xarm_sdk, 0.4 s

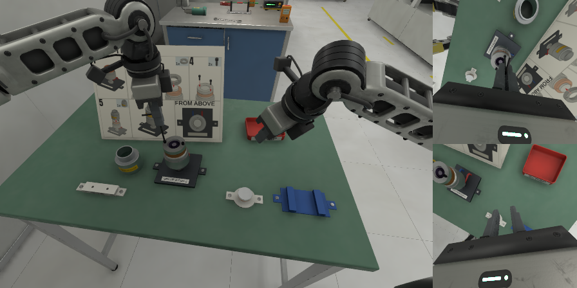R 413 -195 182, 40 15 -91, 37 -93 1, 24. L 501 42 196, 0 -1 -100, 100 0 0, 3. Base. Head -12 47. Camera 118 -16 499, 67 -14 -73, -21 -98 0
right.set_servo_cartesian([413.1, -194.9, 181.7, 179.6, -25.0, 21.6])
right.set_gripper_position(187)
left.set_servo_cartesian([501.4, 41.5, 195.6, -179.9, 0.5, 89.9])
left.set_gripper_position(26)
base.move(0.0, 0.0, 0.0)
head.move(-11.9, 47.0)

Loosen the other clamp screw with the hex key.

right.set_gripper_position(608)
left.set_servo_cartesian([501.1, 45.8, 212.5, -180.8, 0.6, 83.2])
left.set_gripper_position(0)
base.move(-0.1, 0.0, 0.0)
